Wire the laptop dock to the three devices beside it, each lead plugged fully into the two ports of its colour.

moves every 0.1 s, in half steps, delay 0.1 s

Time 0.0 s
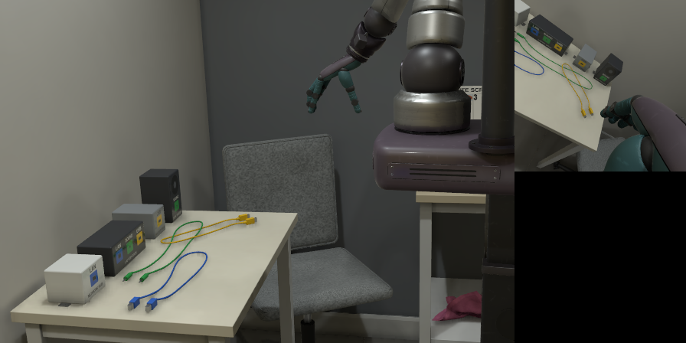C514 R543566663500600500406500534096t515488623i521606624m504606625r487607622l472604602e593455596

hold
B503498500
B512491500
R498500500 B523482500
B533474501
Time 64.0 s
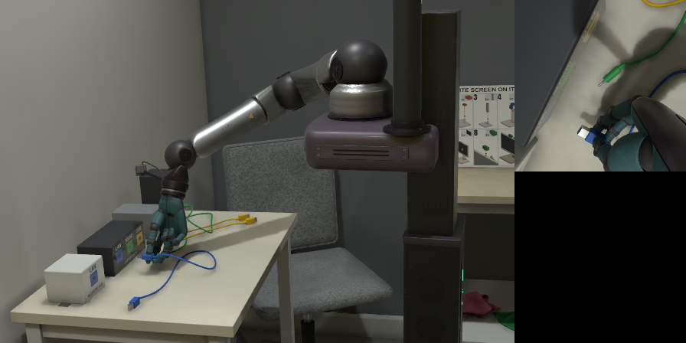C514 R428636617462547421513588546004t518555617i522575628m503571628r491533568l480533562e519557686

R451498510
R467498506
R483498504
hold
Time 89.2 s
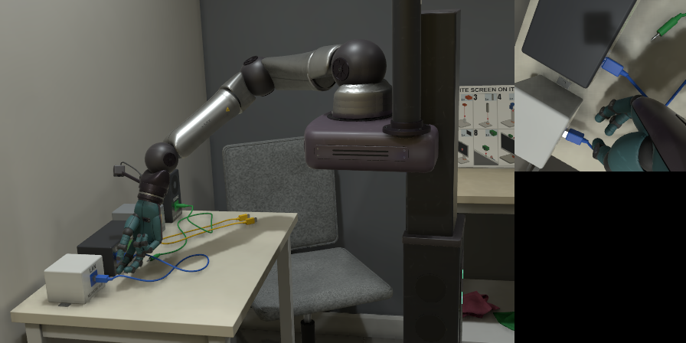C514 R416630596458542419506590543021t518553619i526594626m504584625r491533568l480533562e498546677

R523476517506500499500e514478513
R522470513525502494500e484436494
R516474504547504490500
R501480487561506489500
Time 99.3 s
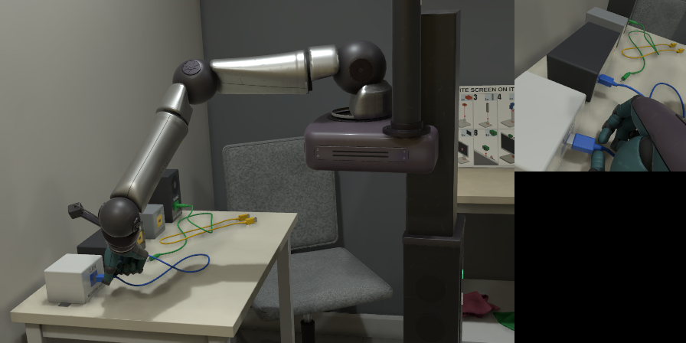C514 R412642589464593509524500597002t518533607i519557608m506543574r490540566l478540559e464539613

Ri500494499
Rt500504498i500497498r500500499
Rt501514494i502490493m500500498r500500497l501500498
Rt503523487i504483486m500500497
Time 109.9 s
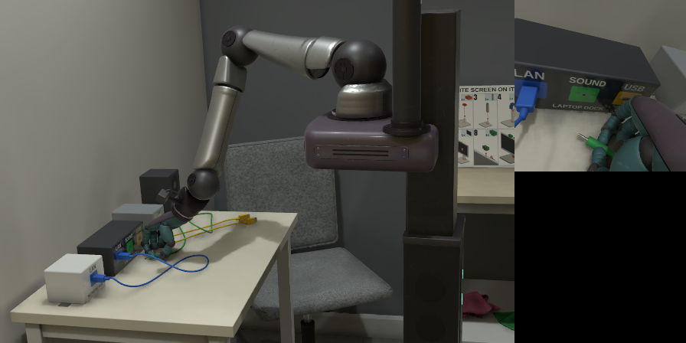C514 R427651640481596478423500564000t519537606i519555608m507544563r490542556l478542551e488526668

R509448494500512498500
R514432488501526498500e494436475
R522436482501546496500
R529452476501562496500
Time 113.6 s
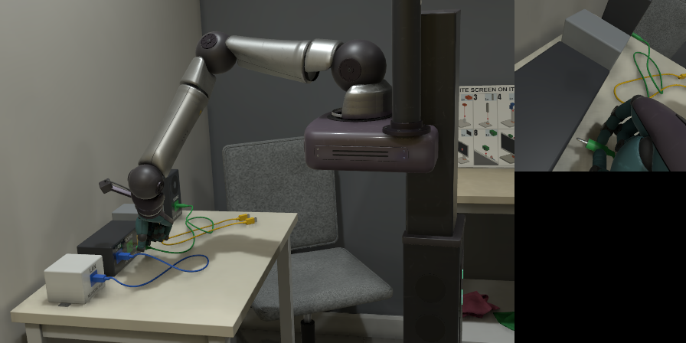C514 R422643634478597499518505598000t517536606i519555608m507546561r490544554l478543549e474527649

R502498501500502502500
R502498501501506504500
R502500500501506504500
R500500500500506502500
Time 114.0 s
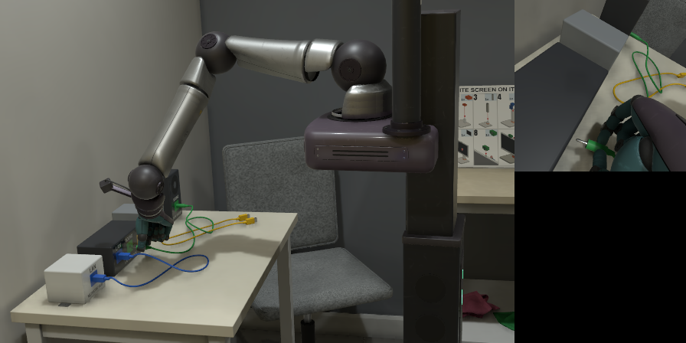C514 R422643635476597500520505598000t517536606i519555608m507546562r490544555l478542550e474527649

hold
hold
hold
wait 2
R502498501500504502500
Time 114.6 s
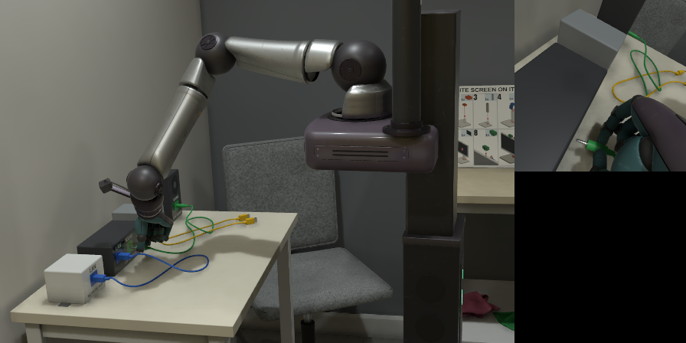C514 R422643634476597501522505597000t516536606i519555608m507546562r490544555l478542550e474528648

R502498501502508501500
R502496500502514501500
R502496500504518499500
R502498500502516500500
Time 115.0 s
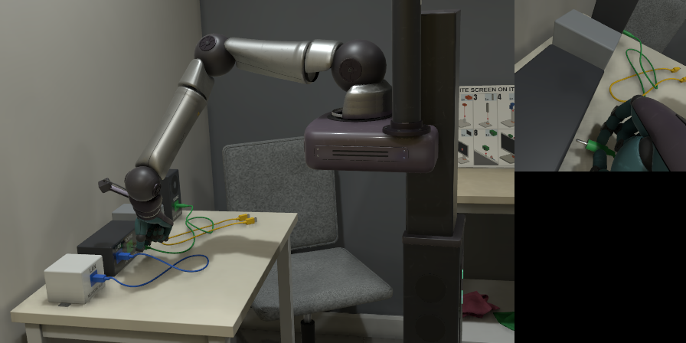C514 R422643635475597503528504596000t516536606i519555608m507546562r490544555l478542550e473528648

R502498501502512500500
R502498501
hold
hold
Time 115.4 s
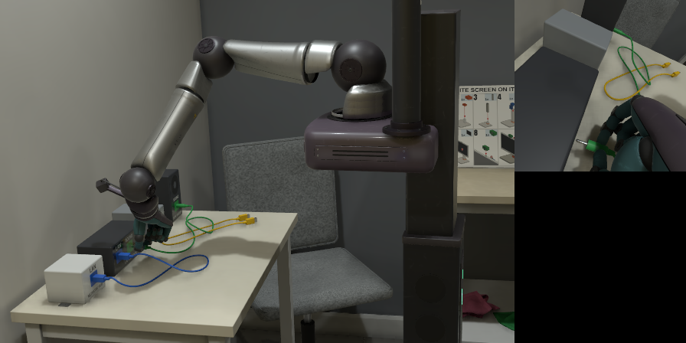C514 R422643635476597506534503594000t516536606i519555608m507546562r490544555l478542550e473530646

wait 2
R500498502
R497498503t502511495m500499501r500499500
R495500503
R493500504
R491498504
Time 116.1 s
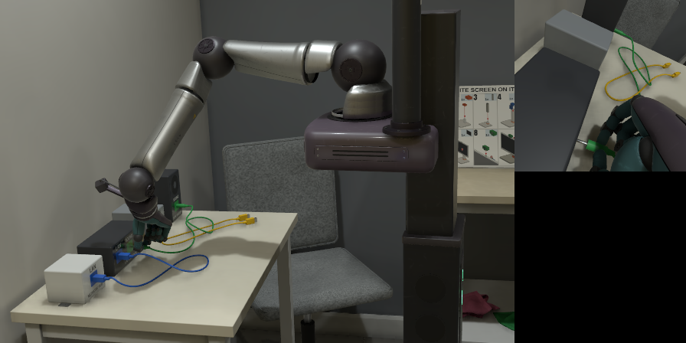C514 R421643635476597506534503594000t517535607i519555608m507545563r490543555l478542550e473530646

R490498502
hold
Rt503514493i503484488
R497498503t503517490i504482485
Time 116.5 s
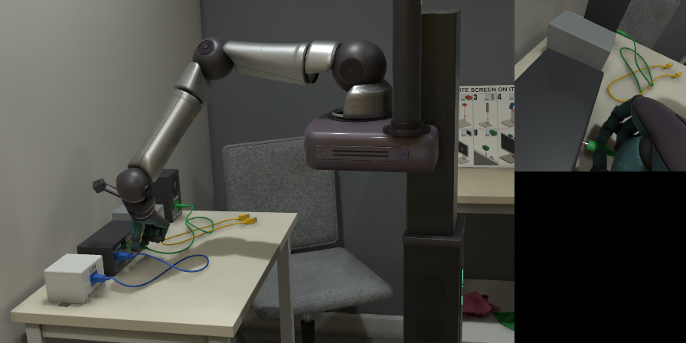C514 R420643635476597506534503594000t516535606i519555608m507545563r490543555l478542550e472531646

Rt504520488i505480483
Rt504522486i505478481
Rt505526483i506475477
R495496503500506502500
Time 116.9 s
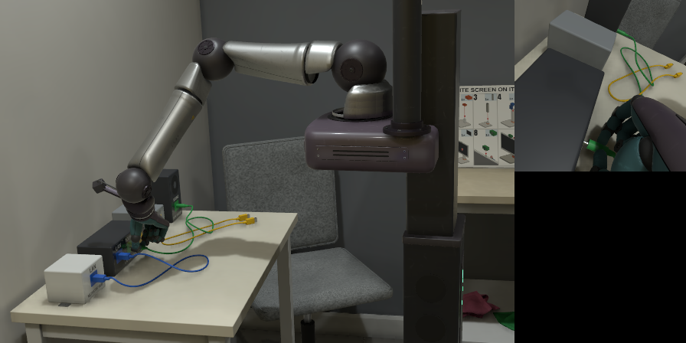C514 R420643635476597506534503594000t516536606i519555608m507545563r490543555l478542550e472531645

R491496504500510502500
R487496505500514500500i506475477
R485496506500514500500
R485496506500514500500
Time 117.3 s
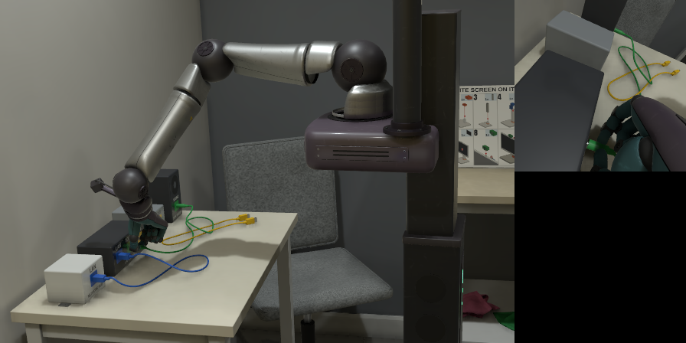C514 R419643635476597507538503592000t516537606i519555608m507545563r490543555l478542550e472532645

R483496506500514502500
R481496507500512502500
R479494507500510502500
R479494507
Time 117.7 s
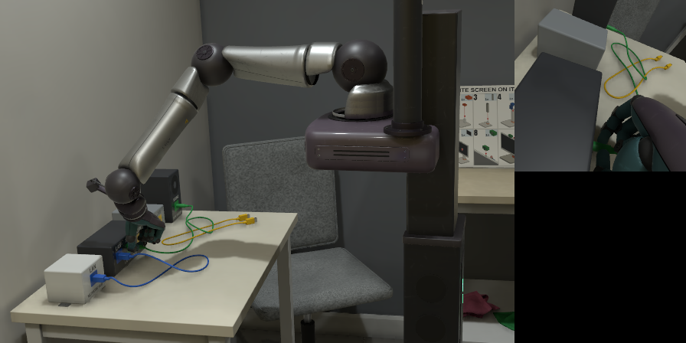C514 R418643636477597509546502589000t513538605i519555608m507545563r490543555l478542550e471534643

R479494505t510524482i506475480
hold
hold
hold
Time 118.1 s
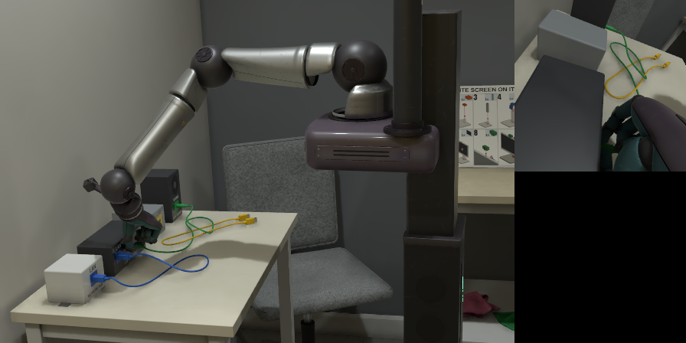C514 R416643636478597510549502587000t511539605i519555608m507545563r490543555l478542550e471535642

hold
R497496503t506513492i503486491
R505496503t500499500i500499500
Rt500498500i500502500
R505498503t500496500i500504500
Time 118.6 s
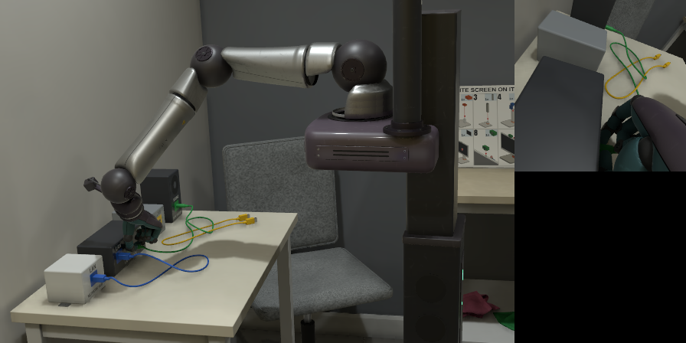C514 R416643636477597510548503588000t510537605i518556608m507545563r490543555l478542550e471534643

Rt502492500i499510499m500499503r500499502l500499501
R506496500t505488501i499512499m500499507r500498506l501498505
R510486498t506492502i499507500m500498507r500499504l501499504
R516472496t504497501m500500506r500497504l501498504
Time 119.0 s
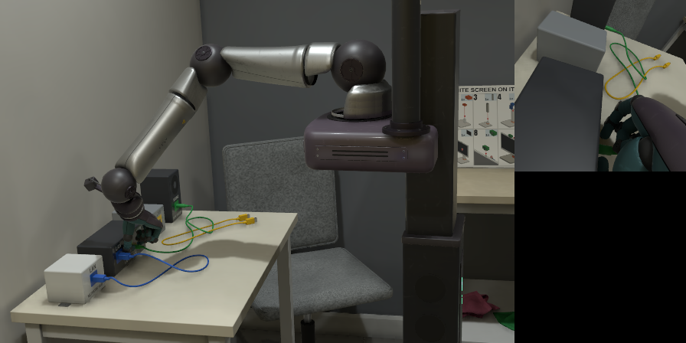C514 R417642636477597510548502588015t514526606i518568608m507543569r490541560l478540554e471533643

R527456493m499500505r500499505l501499504
R541446490t501501500l501499504
R547450490t501501500l500501503
R543460491m500500501r500500502l500500502e516466523
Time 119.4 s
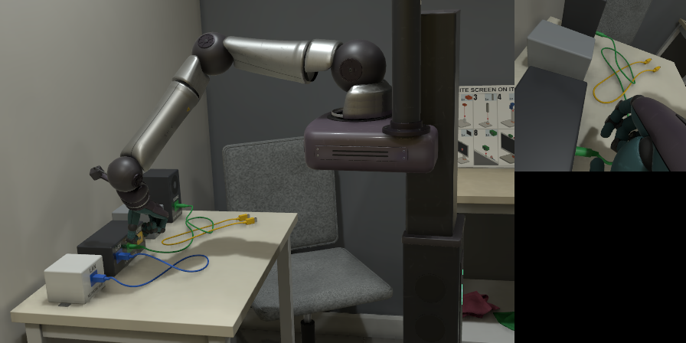C514 R423634634477597510548503588014t517526607i517568608m506543574r490540565l479539559e473525646

R528476495e510482514
R514488498
hold
hold
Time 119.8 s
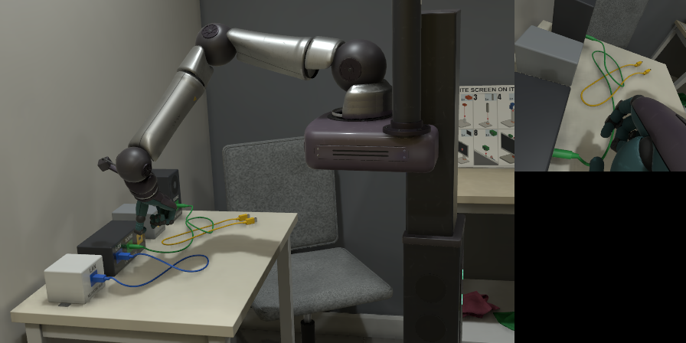C514 R426631634477597510548503588014t517527607i517568608m506543574r490540566l479539560e475523648

hold
R513480503t500505500i500495500
R527462508500502500500
R546450527500516500500i500495500
R562450548500534500500
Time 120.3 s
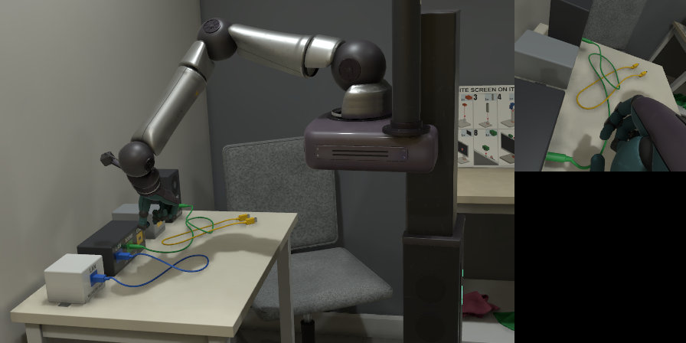C514 R430625635477597511551502586007t517531607i518563608m506543574r490540566l479539560e477518651

R566462564500552500500
R561474569500560500500t500499499i500497499
R556488573502564500500t501505497i502492496m500500498r500501498l500501498
R552494574502566500500t501501499i501497498m500501500r500501500l501500500
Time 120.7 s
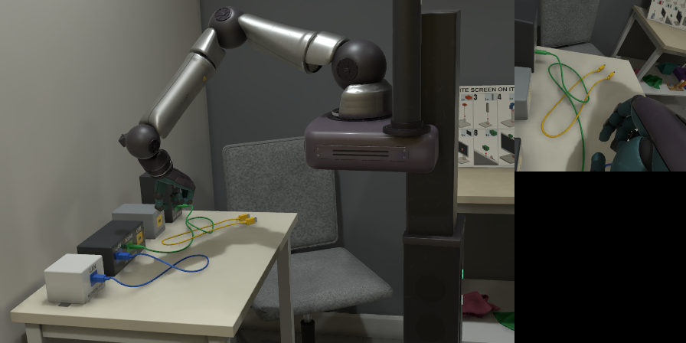C514 R440620646481597517574503567006t517531606i518561608m506543574r490540566l479539560e482514657

R552502574502568500500t500500501i499502501m500500501r500500501
R550506574502568500500i499504502l500500501e535520547
R548508575502568500500e537526548
R546512575502566500500
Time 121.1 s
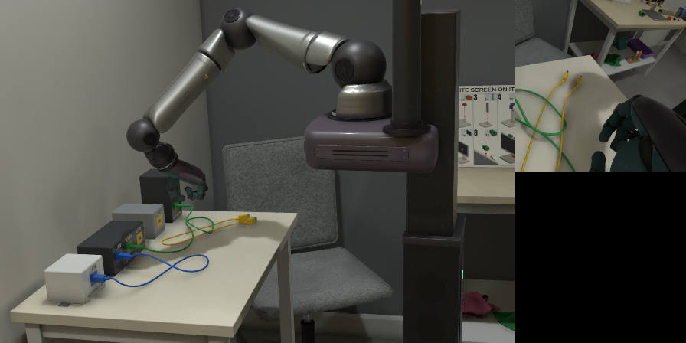C514 R449621660490596525595502530005t517533606i518561608m506543575r490540566l479539560e488515665

R544514576502566500500
R542518576502566500500
R540520575500568500500
R540522575500568500500
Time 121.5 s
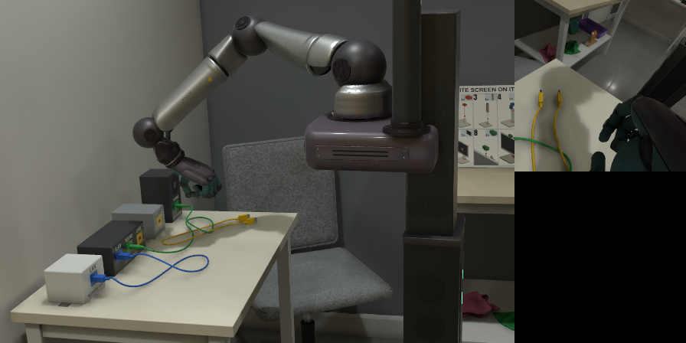C514 R458624674502596527599501488005t517532606i518561608m506543575r490540566l479539560e495520673

R539524573501568498500
R539526571501566498500
R536530569501566498500
R535534565500568500500
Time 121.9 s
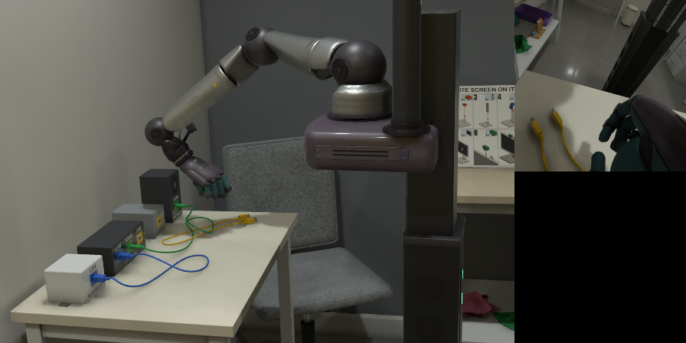C514 R465628687515596524585500448005t517532606i518561608m506543575r490540566l479539560e502527680

R530538561500566500500
R525538551502560500500
R519536534501544498500
R511530518500528500500
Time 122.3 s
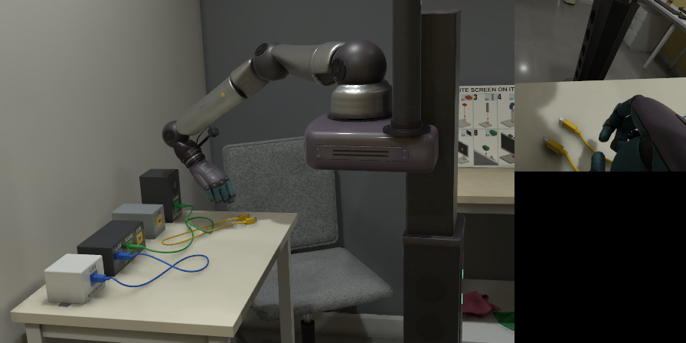C514 R471636698524596516555500417005t517532606i518561608m506543575r490540566l479539560e508540684

R506518507500514500500
hold
hold
hold
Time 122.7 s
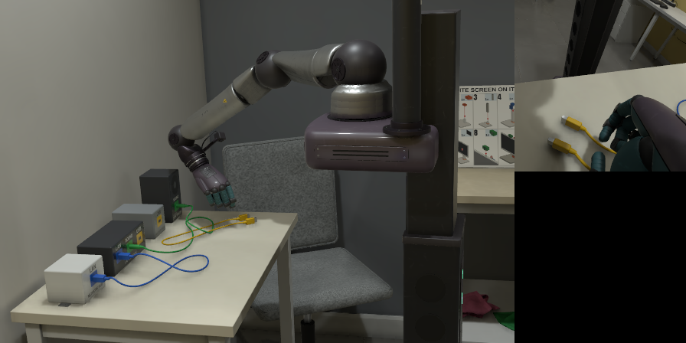C514 R471639699525596514550500413005t517532606i518561608m506543575r490540566l479539560e508542684

hold
hold
R500498498
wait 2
R501498498
hold
R501498498
R504498499
R511504503
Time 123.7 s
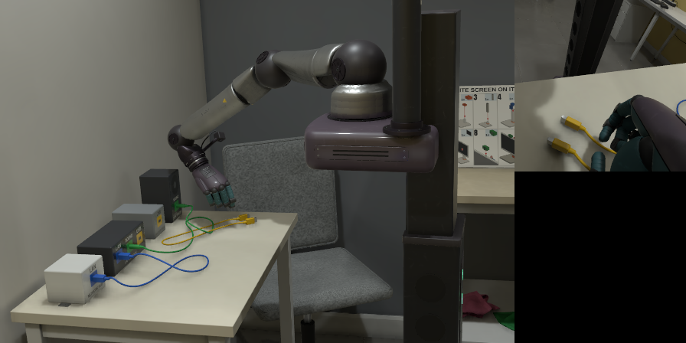C514 R471639699525596514550500413005t517532606i518561608m506543575r490540566l479539560e508542684

R521510509
R533520514
R540528519
R540534519
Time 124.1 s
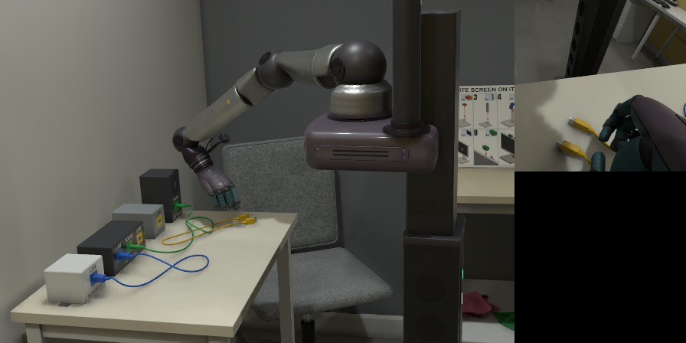C514 R475641701525596514550500413005t517532606i518561608m506543575r490540566l479539560e510543685

R534534518
R522528513
R510522508
R501510510
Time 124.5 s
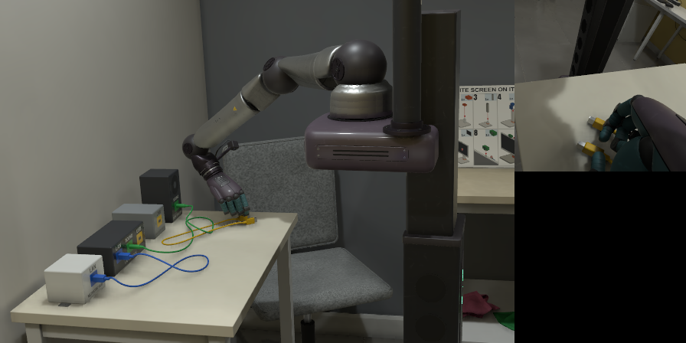C514 R481648704525596514550500413005t517532606i518561608m506543575r490540566l479539560e513548686

R491504515
R488500518
R486502518
R485504514
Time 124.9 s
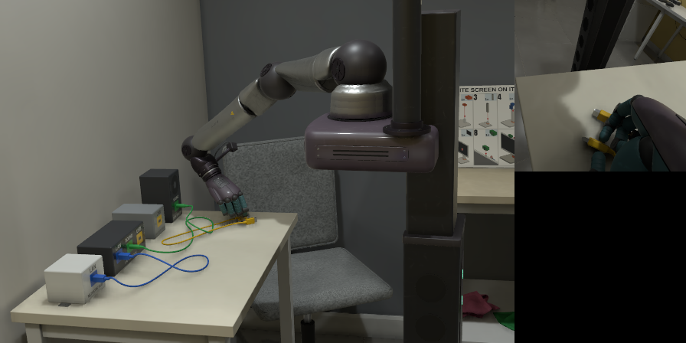C514 R479648708525596514550500413005t517532606i518561608m506543575r490540566l479539560e510551684

R485506508
hold
hold
hold
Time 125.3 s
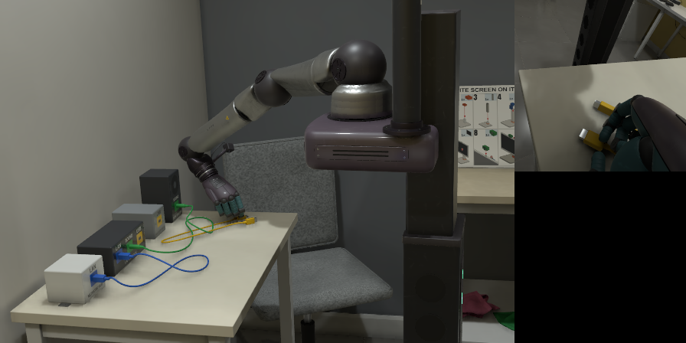C514 R477649709525596514550500413005t517532606i518561607m506543575r490540566l479539560e507554681

Ri499501501
hold
hold
R497500495
R491502490
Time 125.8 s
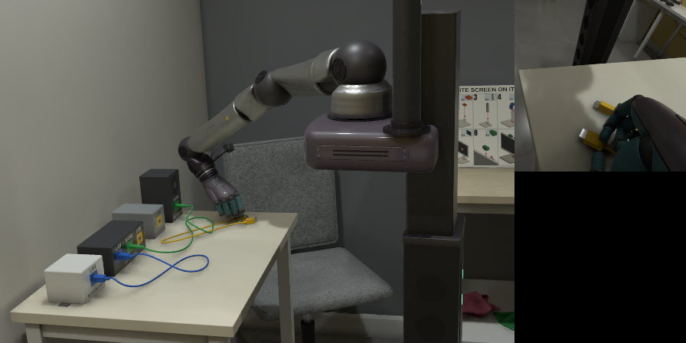C514 R477649709525596514550500413005t517532606i518561608m506543575r490540566l479539560e507554681

R488504485
R492504484
R495506489i499502501
R499508494
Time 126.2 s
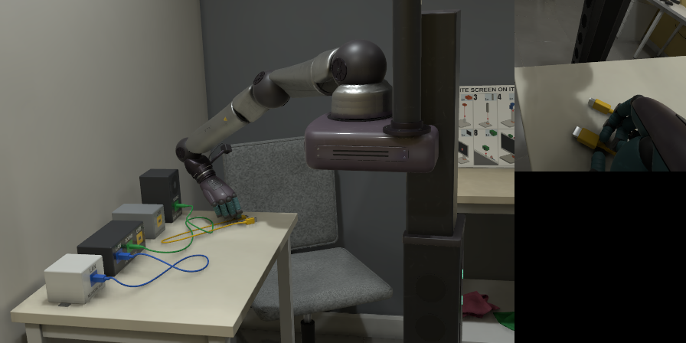C514 R475650707526596514550500413005t517532606i518561608m506543575r490540566l479539560e506555680

Ri500500499
R502502500i500499499
hold
R502500500
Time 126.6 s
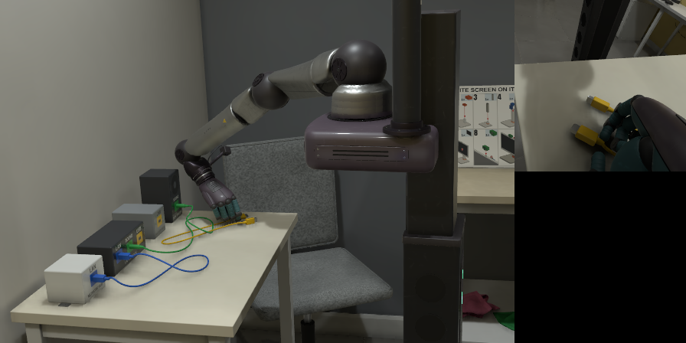C514 R474651707525596514550500413006t517532607i518562608m506543575r490540566l479539560e506556680

hold
hold
hold
hold
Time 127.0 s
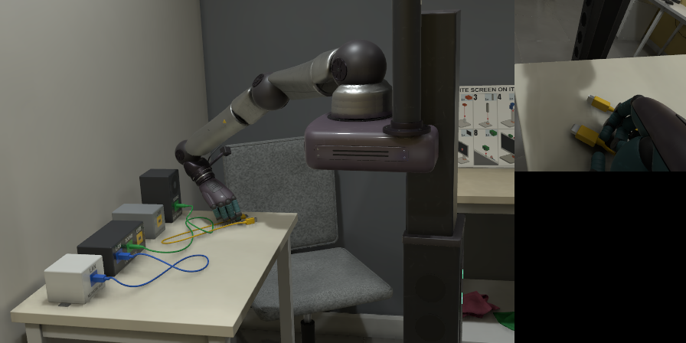C514 R474651707525596514550500413006t517532607i518562608m506543575r490540566l479539560e505556680

Rt500505500i500495500
R503498497
hold
R503496495i500495500
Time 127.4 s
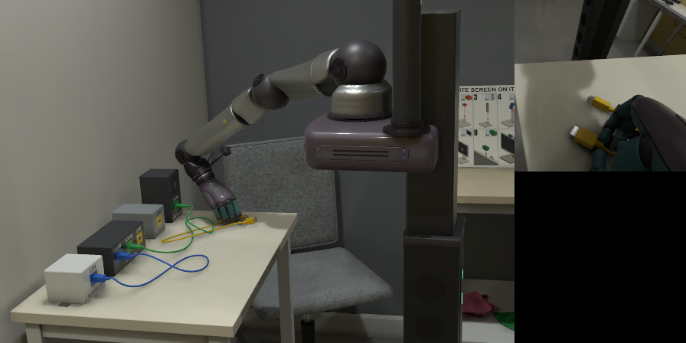C514 R475651707525596514550500413000t517536607i518558608m506543575r490540566l479539560e506556680

R503496495i500495500
R503498495t500496500i501495500
R503498497t501503497i501496497m500500499r500500499
Rt502515490i503487490m500500497r500500497l500500498
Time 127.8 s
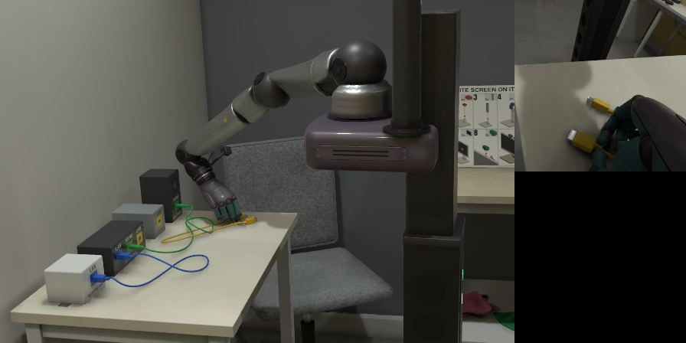C514 R475651706525596514550500413000t517535606i519553608m506543574r490540566l479539560e506555681

Rt504525483i505479482l501500497
Rt504526482i505478482m500500497r500500497
Rm500500497r500500497l501501497
Ri505478482m500500497
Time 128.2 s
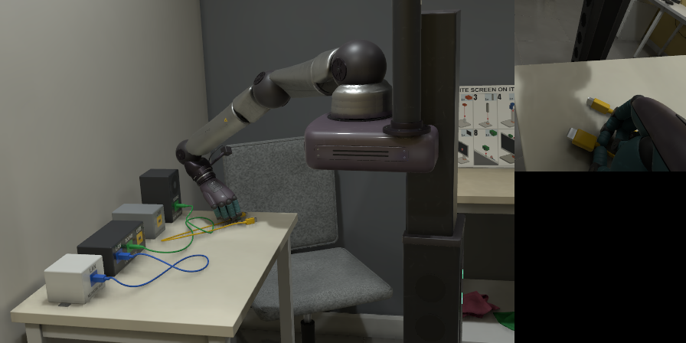C514 R475651706525596514550500413000t518539605i519552606m506543571r491540563l479539557e506555681

Rt504525482i505477482m500500497r500500497l500500498
Rt504525481m500500497r500500497l500500498
Ri505476481m500500497l500500498
Rt505526480i506476480m500500497r499501497l500501498
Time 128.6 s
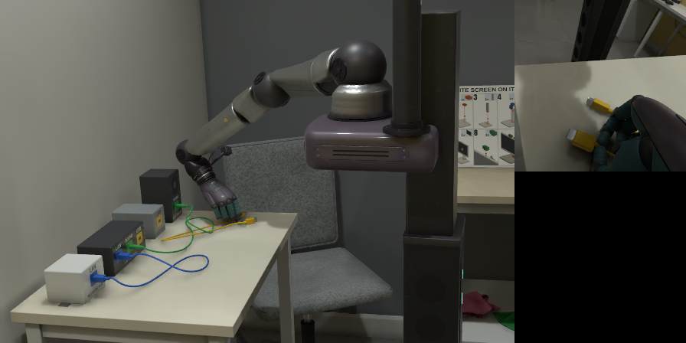C514 R475651706525596514550500413000t517539606i519552607m506543567r491540559l479540554e506555681

R501496498
R501486498i506476479m500501498l500501498
R501470496500498500500t505525481i506477481m500501498r500501499
R498448490500490500500t504523484i505479484m500501499r500502499
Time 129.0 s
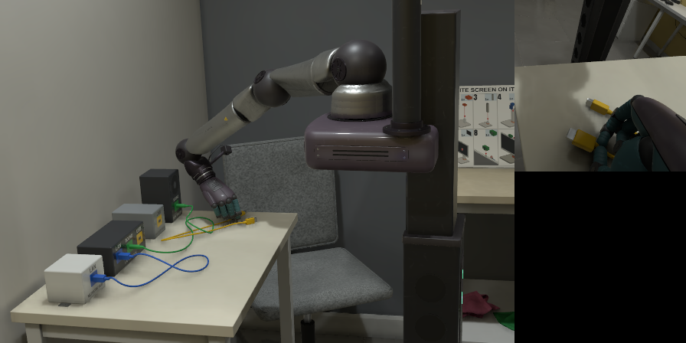C514 R475650706525596514550500413000t517539606i519552607m506544564r490541557l478541552e507554681

R493432481500476502500t503520486i504481486r500502500
R487430472500456502500t503518488i504483488m500500501r500501501l500500501
R482438463499440502500t502515491i503485491m500500502
R481454459497430503500t502512493i502488493m500500503r500499502l501499502
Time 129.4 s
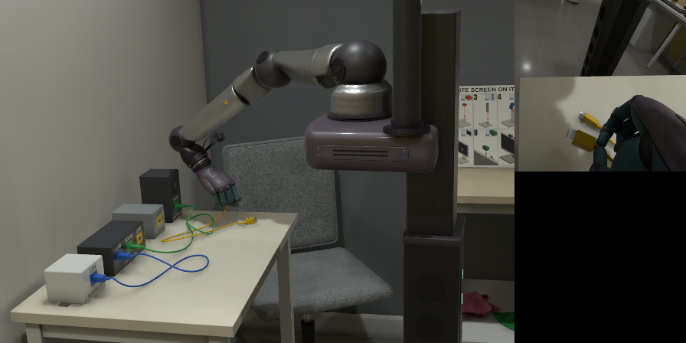C514 R472637702520596520569501428000t517539606i519552608m506544564r490543557l478541552e508539684

R479466458497426503500t502510495i502491494r500499502l501499502
R479476458497424503500
R477484458494424501500t502511494i502489493m500500502r500500502l500500502
R478490460494424501500t502510495i502491494
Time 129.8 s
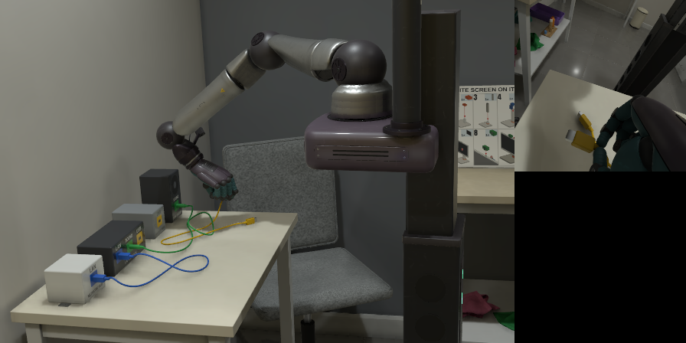C514 R468633696509597524593501462000t517538607i519552608m506544566r490542559l479540554e506530682

R476496461494424501500t501507496i501493496
R476498463496424501500m500500502r500499501
R476502463496424499500t501505497i501495497r500499501l501499501
R475506465496424499500
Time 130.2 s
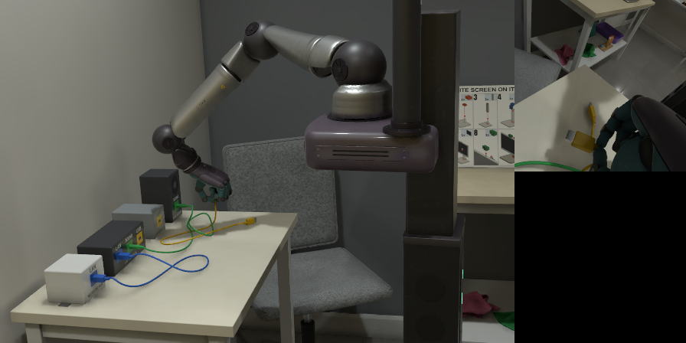C514 R463632689497597522599501510000t517538607i519553609m506544569r490541561l478540555e502523679

R473510468494424500500
R471514468494424500500m500500502r500500501l500500501
R472516470495424497500
R468520473497424497500
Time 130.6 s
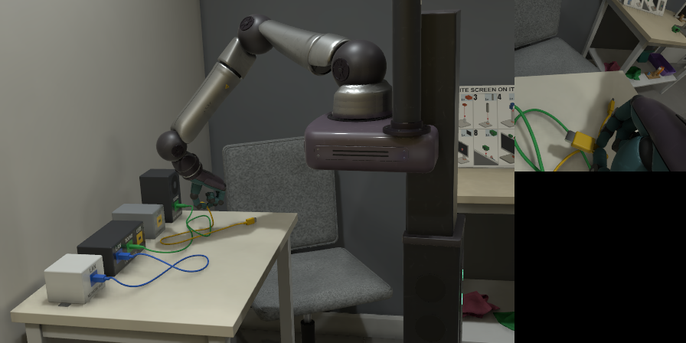C514 R457635682488598514580502561000t517537607i519553609m507544570r490541562l479539556e498519675

R469522477497424497500
R468526481497430497500
R472526487497440497500t501507497i501493496e493506496
R478522493498456499500t501508496m500500499e496510499
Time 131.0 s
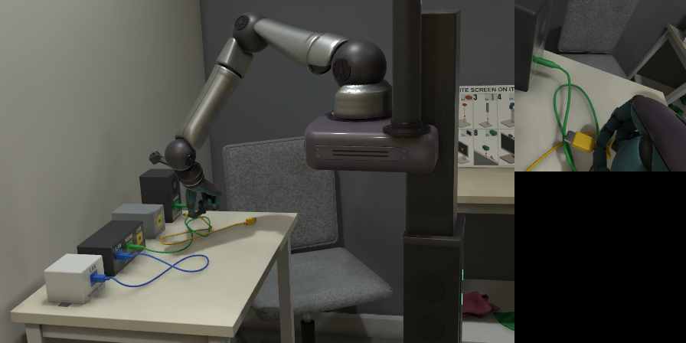C514 R451639678486599507549501587000t517537607i519553609m507544571r490541562l479539557e496518673

R485516498498472500500i502492495e498508500
R494508501500486500500t502509495e500506502
hold
Rt502510494i500491494r500500499l500500499
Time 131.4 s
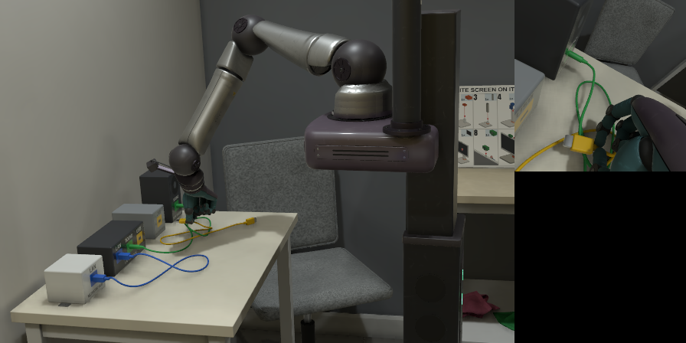C514 R449642678486599503533502594000t517538607i522552608m507544570r490541562l479539557e495520673

Rt501510495i498492495m500500499
Rt501507497i499494497
Rt502506497
Rt502507496
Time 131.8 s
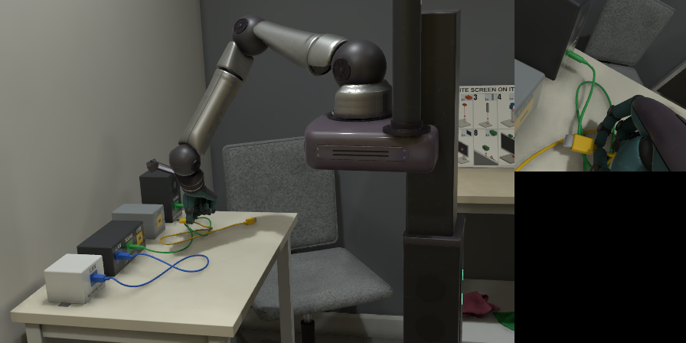C514 R449642678486599503534502594000t516538607i519552608m507544569r490541562l478539556e495520673

Rt502508496i501493496
Rm500500499r500501499l501501499
R494498501t502509495i502492495r500501498
R481500505500502498500t502510495m500500498l500501499
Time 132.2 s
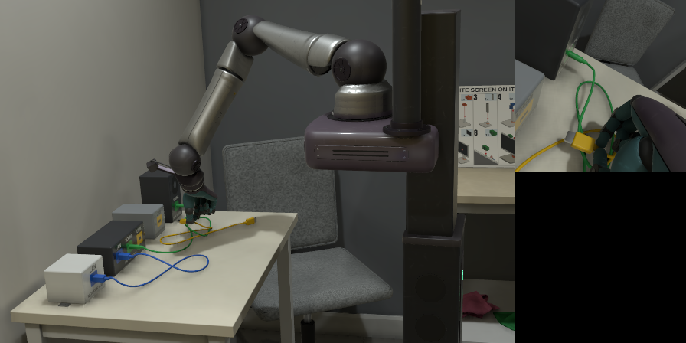C514 R448642678486599503534502594000t516538607i519552608m507544568r490542561l479540555e495520673

R463500509501504496500i502491494l500500499
R450500513500504494500t502511494i501490494m500500498r499500499l500500499
R452500512
R461498510t503512493i503489493r500501498l500501499
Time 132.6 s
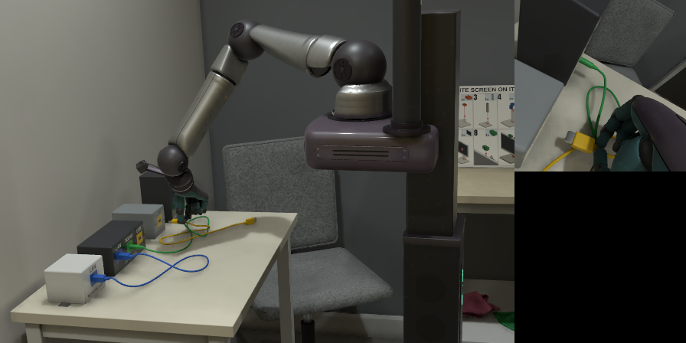C514 R440642680489599504536500593000t516538607i519552608m507544566r490542559l478540554e492523671

R477498506
Rt503513492i503488492m500501498l500501499
hold
Rt503514491i503487491r500500499l500500499
